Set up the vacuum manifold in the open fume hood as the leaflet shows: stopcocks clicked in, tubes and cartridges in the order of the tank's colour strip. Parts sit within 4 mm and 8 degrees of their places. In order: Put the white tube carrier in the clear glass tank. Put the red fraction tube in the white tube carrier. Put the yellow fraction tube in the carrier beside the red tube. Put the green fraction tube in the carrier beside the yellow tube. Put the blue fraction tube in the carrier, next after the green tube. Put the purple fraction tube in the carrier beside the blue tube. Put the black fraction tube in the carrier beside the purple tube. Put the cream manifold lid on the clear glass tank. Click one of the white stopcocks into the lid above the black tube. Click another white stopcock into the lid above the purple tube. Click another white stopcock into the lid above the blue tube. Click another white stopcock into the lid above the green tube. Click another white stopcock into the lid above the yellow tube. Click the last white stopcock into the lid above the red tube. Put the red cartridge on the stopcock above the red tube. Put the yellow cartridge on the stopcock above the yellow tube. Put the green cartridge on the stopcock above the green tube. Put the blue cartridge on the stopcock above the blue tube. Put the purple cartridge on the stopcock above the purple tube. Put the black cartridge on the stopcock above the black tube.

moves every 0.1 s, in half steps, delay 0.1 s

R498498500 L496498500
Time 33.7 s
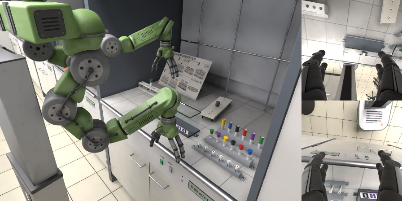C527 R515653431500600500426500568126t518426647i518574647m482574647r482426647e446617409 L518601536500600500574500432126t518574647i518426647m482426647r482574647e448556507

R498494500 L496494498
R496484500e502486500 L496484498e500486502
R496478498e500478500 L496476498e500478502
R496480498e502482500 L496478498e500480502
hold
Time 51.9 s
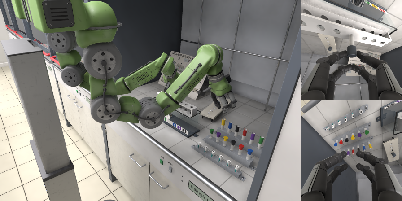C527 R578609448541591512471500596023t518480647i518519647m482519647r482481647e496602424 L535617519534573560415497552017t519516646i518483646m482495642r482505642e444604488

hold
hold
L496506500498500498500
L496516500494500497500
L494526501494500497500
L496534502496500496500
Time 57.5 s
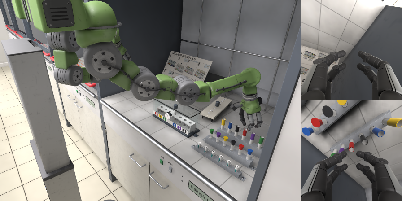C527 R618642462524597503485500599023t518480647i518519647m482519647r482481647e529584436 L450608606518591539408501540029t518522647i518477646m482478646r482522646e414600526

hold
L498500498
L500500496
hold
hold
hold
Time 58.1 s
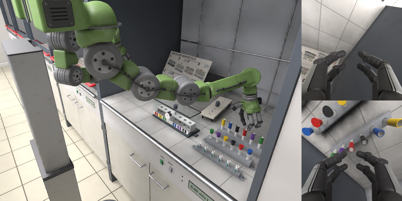C527 R618642462524597503485501599023t518480647i518519647m482519647r482481647e529584436 L450609605517591539408501540029t518522647i518477646m482478646r482522646e414600525

R494508499502500500500
R494520499
R494524497
R496520498t500504500i500497500m500497500r500503500
R496514498t500506500i500495500m500495500r500505500
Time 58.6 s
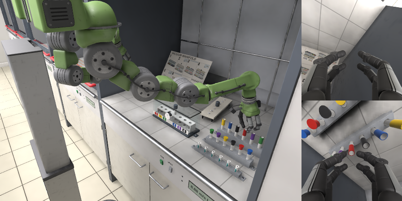C527 R617646462524597504485500599023t518481647i518519647m482519647r482481647e529585436 L450609605518591539408501540029t518522647i518477646m482478646r482522646e414600525

R496504498t500506500i500495500m500495500r500505500
Rt500506500i500495500m500495500r500505500
R498498498t500501500i500499500m500495500r500505500
Rt500503499i500496499m500498499r500502499
Rt500506497i500491496m500494497r500506497
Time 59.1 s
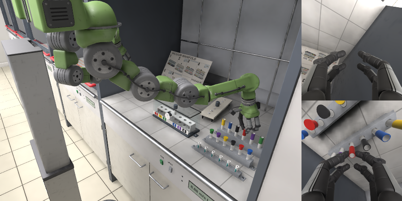C527 R617648462524597504485500599013t518486648i518516647m482512647r482488647e529586436 L450609605518591539408501540029t518522647i518477646m482478646r482522646e414600525

Rt500509496i500488495m500492496r500508496
hold
hold
R496478498
R496456498e502496502 Le497484492
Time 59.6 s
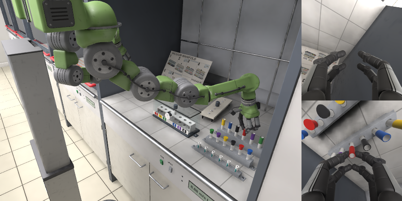C527 R617647462524597504485500599011t518488647i518515646m482507644r482493644e529586435 L450609605517591539408501540029t518522647i518477646m482478646r482522646e414600525

R496438498
R498424498
R496408498
R492400501500502500500
R477404514500504500500
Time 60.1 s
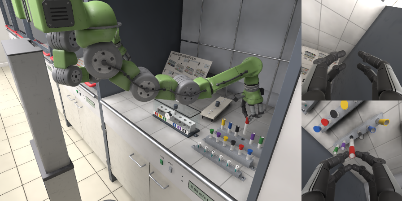C527 R617627462524597504485499599011t518488647i518515646m482507644r482493644e529583436 L450609605518591539408501540029t518522647i518477646m482478646r482522646e414598524

R460416528500508502500
R440444544500512502500
R423472555498516502500
R415490560498518502500
R415496560500518502500
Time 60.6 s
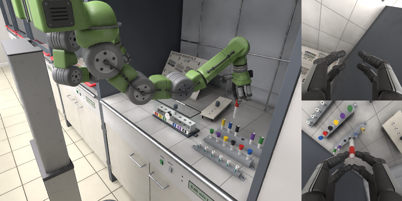C527 R603612473525597502496499600011t518488647i518515646m482507644r482493644e524582441 L450609605517591539408501540029t518522647i518477646m482478646r482522646e414598524

R415500560500518502500
R415500560498520502500
R415500560498520502500
R415500560500518502500
R413500560500518502500
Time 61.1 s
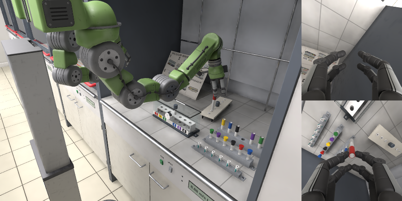C527 R580612490525597498513499599011t518488647i518515646m482507644r482493644e512587450 L450609605517591539408501540029t518522647i518477646m482478646r482522646e414598524

R413500560498518502500
R415500560498518502500
R417498560500518502500
R417498558500518502500
R415500558500518500500
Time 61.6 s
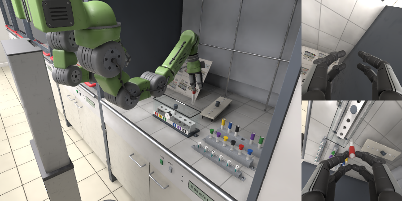C527 R558611507523597493530499595011t518488647i518515646m482507644r482493644e500587458 L450609605517591539408501540029t518522647i518477646m482478646r482522646e414598524

R415498558500518500500
R417498556500516502500
R417498556502516502500
R417498558502518500500
R417500558500518500500
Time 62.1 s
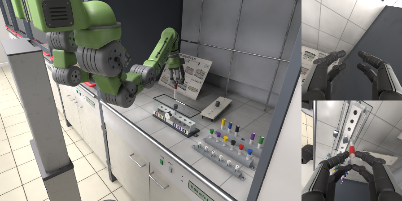C527 R535612524522597489546499589011t518488647i518515646m482507644r482493644e489581466 L450609605518591539408501540029t518522647i518477646m482478646r482522646e414598524

R420506553500520502500
R435524540502526502500
R456546524502530502500
R477560510502530500500
R492562499502530500500
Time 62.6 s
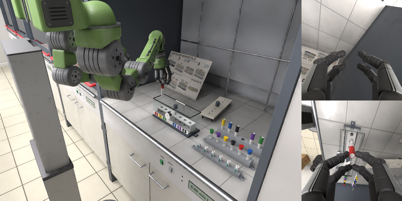C527 R518619536518597484566500575011t518488647i518515646m482507644r482493644e482579475 L450609606518591539408501540029t518522647i518477646m482478646r482522646e414598524

R497552494502524502500
R499536494502516500500
R497520494502508500500
hold
hold
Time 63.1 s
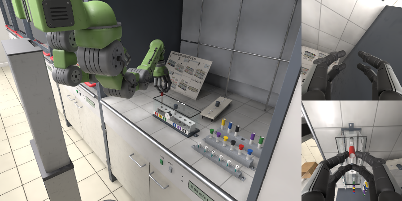C527 R517630536515597482577500563011t518488647i518515646m482507644r482493644e482588476 L450609605518591539408501540029t518522647i518477646m482478646r482522646e414598524

hold
hold
hold
R502498496
R503496494
hold
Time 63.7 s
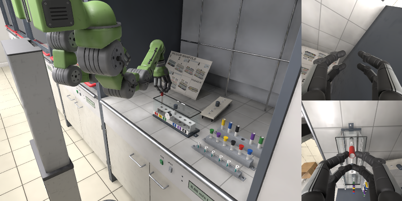C527 R517630536515597482577500564011t518488647i518515646m482507644r482493644e482588476 L450609605518591539408501540029t518522647i518477646m482478646r482522646e414598524

hold
hold
R498506496
R498514498
R498518498
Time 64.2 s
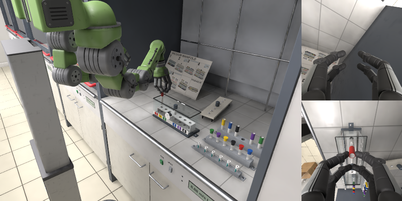C527 R517631535515597482577500564011t518488647i518515646m482507644r482493644e482589476 L450609605518591539408501540029t518522647i518477646m482478646r482522646e414598524

R498518496
R498520496e500506500
R498522496
R499528494
R500532496
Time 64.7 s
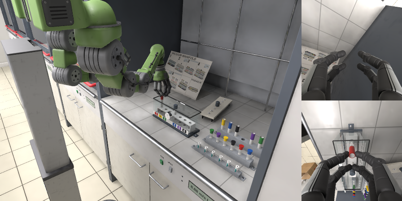C527 R517637536515597482577500564011t518488647i518515646m482507644r482493644e482592476 L450609605518591539408501540029t518522647i518477646m482478646r482522646e414598524

R500530496
R500524496
R500514496
hold
hold
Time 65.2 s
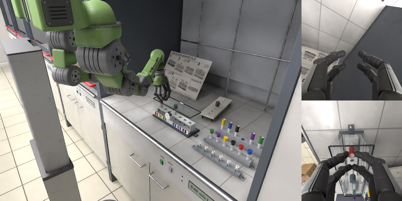C527 R517644535515597482577499564010t518487647i518514646m482507644r482493644e481595475 L450609605518591539408501540029t518522647i518477646m482478646r482522646e414598524

hold
Rt500506498i500492497m500498499r500502499
Rt500502499i500497499m500499500r500501500
Rt500499500i500501500m500501500r500499500
Ri500502500
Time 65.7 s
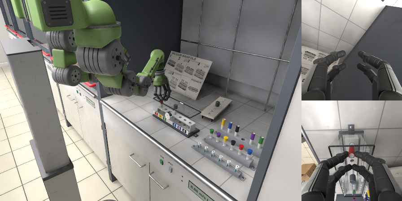C527 R517644535515597482577499564012t518486647i518514646m482507644r482493644e481595475 L450609605518591539408501540029t518522647i518477646m482478646r482522646e414598524

Rt500499500i500503500m500502500r500498500 L500498498
Rt500499499i500504500m500503500r500497500
hold
Ri500505501
R502496498i500506501
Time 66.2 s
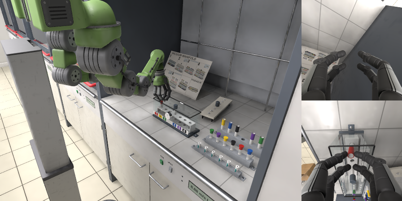C527 R517644535515597482577499564014t518483647i518513645m482510644r482490644e481595475 L450609606518591539408501540029t518522647i518477646m482478646r482522646e414598524

R502480498i500507501
R502458496t500497500i500510501m500503500r500497500
R507444491500498500500i500506501m500506501r500494501
R519440484498492500500i500500501m500507502r500493502
R547458466498484500500i500498500m500506502r500494502
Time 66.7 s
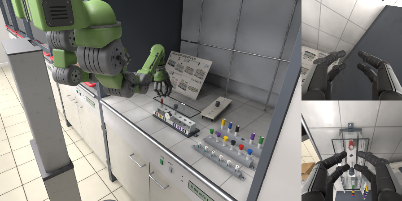C527 R518635535516597483576499565025t518481647i518522647m482514645r482486645e482593475 L450609606518591539408501540029t518522647i518477646m482478646r482522646e414598524

R576482449500474500500
R587498440500470500500
R589500442500468500500
R589498444498468500500
R587498444498470498500
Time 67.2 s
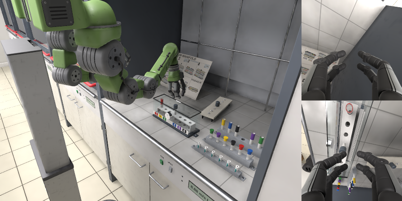C527 R540631522519597487557500582024t518480647i518520647m482519646r482481646e489594467 L450609605518591539408501540029t518522647i518477646m482478646r482522646e414598524

R585500444500470498500
R583500442500468500500
R585502442500468500500
R587506442500470498500
R585510444502470498500
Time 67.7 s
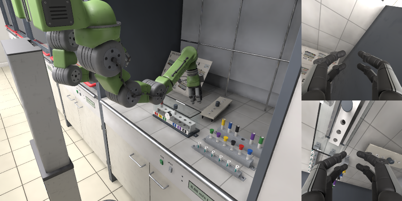C527 R564632507522597493530500595024t518480647i518520647m482519646r482481646e499596458 L450609606518591539408501540029t518522647i518477646m482478646r482522646e414598524

R585514444502468498500
R583520444500468498500
R582522446500470498500
R578526449500470500500
R570526452500472500500
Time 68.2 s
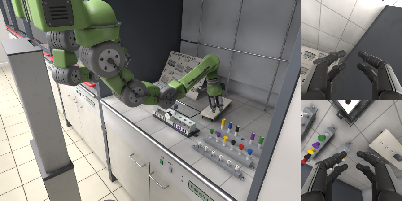C527 R587637492524597500501500600024t518480647i518520647m482519646r482481646e510596450 L450609605518591539408501540029t518522647i518477646m482478646r482522646e414598524

R555520463502478498500
R536512475502484498500
R517504486
hold
Re496482498
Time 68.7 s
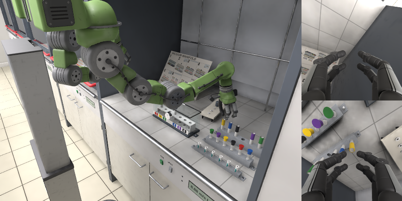C527 R598642485523597504485500599024t518480647i518520647m482519646r482481646e517593445 L450609605518591539408501540029t518522647i518477646m482478646r482522646e414598524

hold
hold
hold
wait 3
R496498498
hold
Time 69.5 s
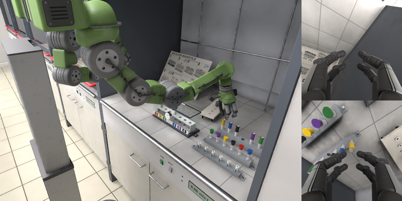C527 R598642485524597504486500599024t518480647i518520647m482519646r482481646e517592445 L450609605518591539408501540029t518522647i518477646m482478646r482522646e414598524

hold
hold
R498510498e502510502
R498522498500498500500
R498524498
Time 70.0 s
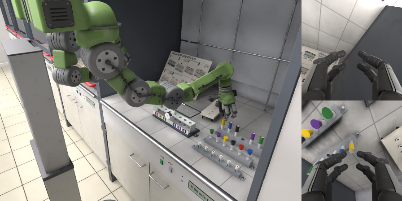C527 R598644485524597504485500599024t518480647i518520647m482519646r482481646e516593445 L450609605518591539408501540029t518522647i518477646m482478646r482522646e414598524

R500518500t500503500i500497500m500498500r500502500
R498514498t500505500i500495500m500496500r500504500
R498506498t500505500
Rt500505500i500495500m500496500r500504500
Rt500505500i500495500m500496500r500504500
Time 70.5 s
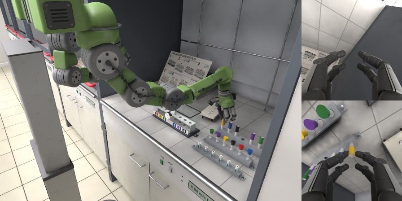C527 R598648486524597504485500599015t518485647i518516647m482515646r482485646e516595445 L450609605518591539408501540029t518522647i518477646m482478646r482522646e414598524

Rt500500499i500499500m500496500r500504500
Rt500499499i500500499m500496500r500504500
Rt500505498i500493497m500497498r500503498
Rt500509498i500488496m500493497r500507497
Rm500494497
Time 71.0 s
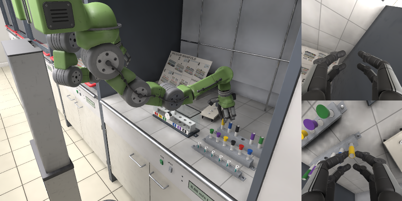C527 R598648486524597504485500599012t518487646i518515646m482509645r482490645e516595445 L450609605518591539408501540029t518522647i518477646m482478646r482522646e414598524

Rt500508497
R498496496
R498480496i500489496
R498460498
R498440498
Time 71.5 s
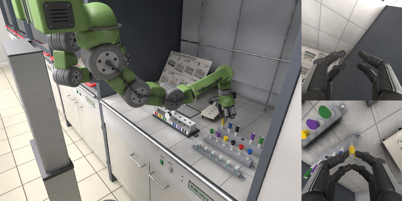C527 R598645485524597504485500599011t518488647i518514647m482507644r482493644e516595445 L450609605518591539408501540029t518522647i518477646m482478646r482522646e414598524

R498426498
R498412498
R494402501500502500500
R481404510500506500500
R462416520500510502500
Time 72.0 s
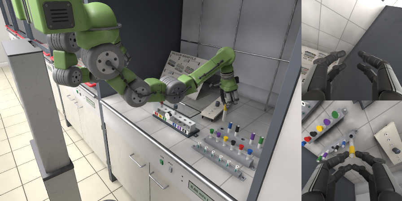C527 R597623486525597504486500599011t518488647i518514647m482507644r482493644e518588446 L450609605517591539408501540029t518522647i518477646m482478646r482522646e414598524

R441442533498516502500
R422468543498522500500
R412488548498526500500
R410496550500526502500
R412500548500526502500
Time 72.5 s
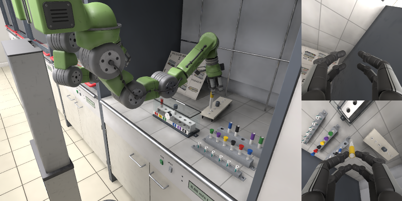C527 R579612497525597499504500600011t518488647i518514647m482507644r482493644e511585453 L450609605517591539408501540029t518522647i518477646m482478646r482522646e414598524

R412502548500526502500
R412502548498526502500
R412500548498526502500
R410500548500524502500
R412498546500524500500
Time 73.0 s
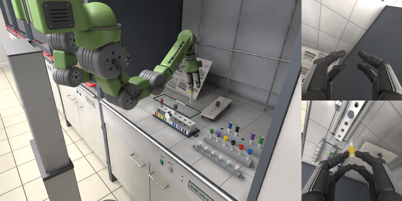C527 R555612511524597493528500596011t518488647i518514647m482507644r482493644e498586460 L450609606517591539408501540029t518522647i518477646m482478646r482522646e414598524

R412500546500526500500
R412500546500526502500
R414502546500526502500
R418506544500526502500
R435526532500530502500
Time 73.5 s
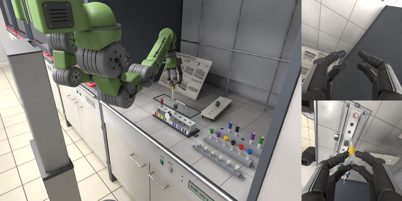C527 R531613525521597487551500586011t518488647i518514647m482507644r482493644e487580467 L450609606518591539408501540029t518522647i518477646m482478646r482522646e414598524

R457546518502532500500
R478558504502532500500
R492560497502530502500
R497550494500524502500
R499534494500516500500
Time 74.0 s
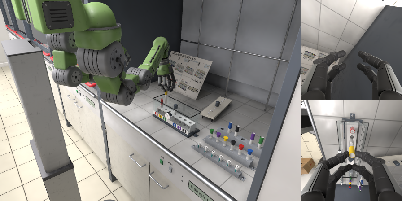C527 R523626528516597482573500568011t519488647i518514647m482507644r482493644e484586471 L450609606518591539408501540029t518522647i518477646m482478646r482522646e414598524

R497518494502508500500
hold
hold
hold
hold
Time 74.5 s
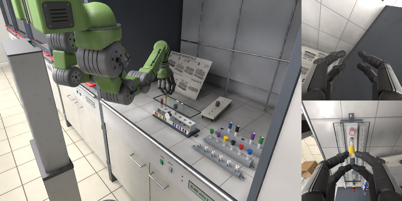C527 R523630528515597482577500564011t519488647i518514647m482507644r482493644e484590471 L450609606518591539408501540029t518522647i518477646m482478646r482522646e414598524

hold
R502498496
R502498496
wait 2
R500504496
R500512496502500498500
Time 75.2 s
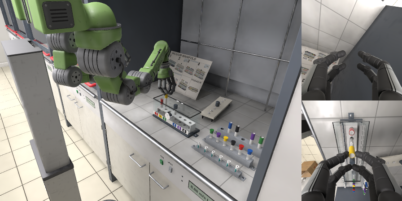C527 R523630528515597482577500564011t519488647i518514647m482507644r482493644e484590471 L450609606518591539408501540029t518522647i518477646m482478646r482522646e414598524

R500516498
R500518496e498510500
R500520496e498508498
R500524496e498512496
R498528496
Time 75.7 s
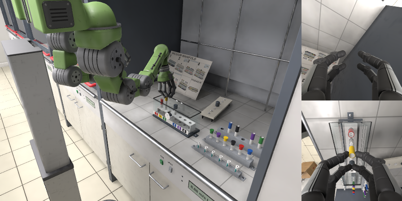C527 R523636528516597482577499564011t519488647i518514647m482507644r482493644e484593470 L450609606518591539408501540029t518522647i518477646m482478646r482522646e414598524

R500530496
R500528498
R500524496
R498514496
hold
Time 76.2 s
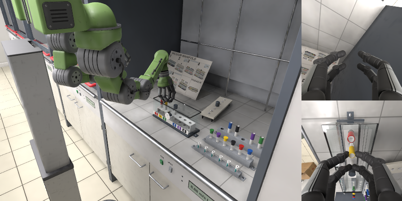C527 R523643528516597482577499564010t519487647i518514647m482507644r482493644e483597470 L450609606518591539408501540029t518522647i518477646m482478646r482522646e414598525

R500502496
Rt500506498i500491497m500499500r500501500
hold
Rt500507497i500490496m500498499r500502499
Rt500504498i500495498m500499499r500501499
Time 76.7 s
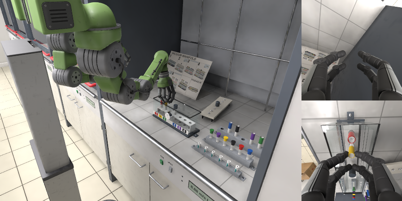C527 R523644528516597482577499564011t519487647i518513647m482507644r482493644e483598469 L450609606518591539408501540029t518522647i518477646m482478646r482522646e414598525

Rt500501500i500501500r500500499
Rt500499500m500501500r500499500
Ri500502500m500502500r500498500
Rt500499499i500503500m500503500r500497500
Rt500499499i500504500m500503500
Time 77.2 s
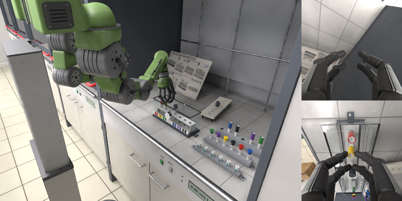C527 R523644528516597482577499564013t519484647i518513647m482508644r482492644e483598469 L450609606518591539408501540029t518522647i518477646m482478646r482522646e414598525

Ri500505500
Rt500499500i500506501
R500488498i500507501
R502468498
R505450491500500500500t500498500i500508501m500505501r500494501
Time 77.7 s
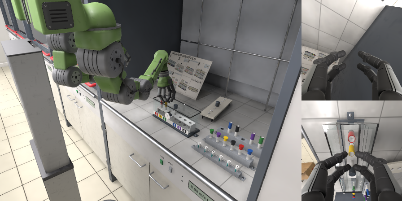C527 R523642528516597482577499564019t519483647i518518646m482511644r482490644e483597469 L450609606518591539408501540029t518522647i518477646m482478646r482522646e414598525

R513438485500498498500i500502500m500507502r500493502
R533448469498494496500i500499500m500507502r500493502
R562474448496490496500
R578494435495486494500
R584498432495486494500r500498501
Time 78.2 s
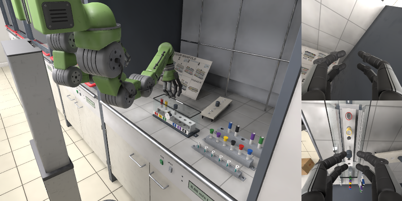C527 R533631520520596482573498568023t519481647i518520647m482518646r482482646e486592467 L449609606518591539408501540029t518522647i518477646m482478646r482522646e414598525

R584498432495486494500m500501501
R582498432495486492500r500499500
R580498433495486492500m500501500
R582496434495486492500
R580498435495484492500
